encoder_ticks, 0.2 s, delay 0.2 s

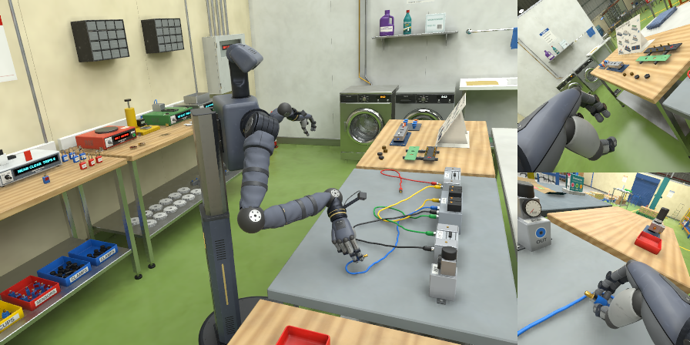R joints -28 36 9 121 -15 -104 126, 290 -530 41, 27 -32 -91, -44 -88 18, 10, tips 15 33 124, 24 57 125, 6 58 125, -10 43 56, -22 42 51. L joints 4 44 8 133 13 -89 45, 489 408 243, 32 14 -94, -81 -47 -35, 33, tips 15 -23 124, 23 -71 125, 6 -70 126, -10 -40 66, -21 -39 59. Torso joints 790. Base. Camera -267 -1622 778, 21 92 -33, 97 -24 -8
1734,2457,2148,3426,1875,868,3481,10,15,33,124,24,57,125,6,58,125,-10,43,56,-22,42,51,2096,2552,2137,3557,2193,1040,2564,33,15,-23,124,23,-71,125,6,-70,126,-10,-40,66,-21,-39,59,790,0,0,2048

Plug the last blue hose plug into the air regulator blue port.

1847,2502,2280,3270,2022,895,3430,0,18,59,113,21,43,119,5,45,119,-10,43,56,-22,42,51,2096,2552,2136,3557,2192,1041,2564,32,15,-23,124,24,-71,125,6,-70,126,-10,-40,66,-22,-39,59,791,0,0,2048
